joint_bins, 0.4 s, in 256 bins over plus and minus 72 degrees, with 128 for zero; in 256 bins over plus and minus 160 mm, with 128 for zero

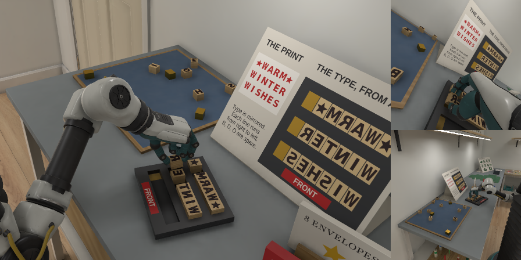R joints -2 14 126 -20 -89 45, 393 -366 54, 10 -12 -99, 69 -70 15, 22, tips 15 29 124, 24 66 125, 7 66 125, -10 43 56, -22 42 51. Torso joints 312. Base. Camera -206 -663 635, 73 31 -60, 43 -90 6

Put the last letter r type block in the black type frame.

119 141 132 136 129 139 21 128 128 128 128 128 128 128 128 128 128 128 128 128 128 128 128 128 128 128
